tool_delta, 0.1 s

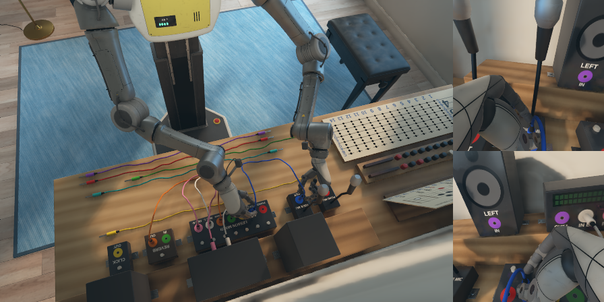R 131 968 282, 66 75 6, 8 0 -100, 8, tips 16 33 134, 17 68 135, 7 47 79, -11 43 71. L 324 970 336, -48 78 -41, -62 3 78, 8, tips 16 -33 134, 17 -69 136, 7 -47 80, -11 -43 71. Base. Camera 1074, 3 88 47, 100 -4 0

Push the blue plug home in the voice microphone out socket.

R500500500500500500497t501503500i500497500m500500500r500500500 L500500499500500500497t500497500i500504500m500500500r500500499 B500500500
